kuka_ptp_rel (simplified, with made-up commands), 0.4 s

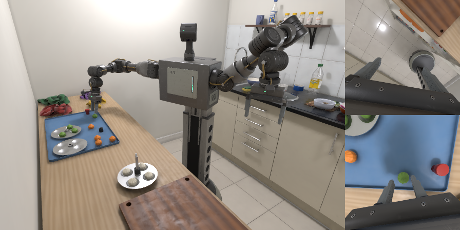R joints 101 99 -102 108 -78 -6 -72, 333 -634 63, 20 -4 -98, -17 -99 1, 44. L joints -8 134 8 106 -73 41 119, 387 527 320, 0 0 -100, 0 -100 0, 110. Torso joints 735. Base. Camera 1187 655 643, -76 -52 -39, -57 82 0

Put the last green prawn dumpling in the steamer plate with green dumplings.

R: PTP_REL {A1 -0.49, A2 0.04, A3 -0.69, A4 -0.22, A5 1.20, A6 -0.23, A7 -0.34}
L: PTP_REL {A1 0.12, A2 -0.01, A3 -0.01, A4 0.09, A5 -0.04, A6 0.00, A7 0.03}
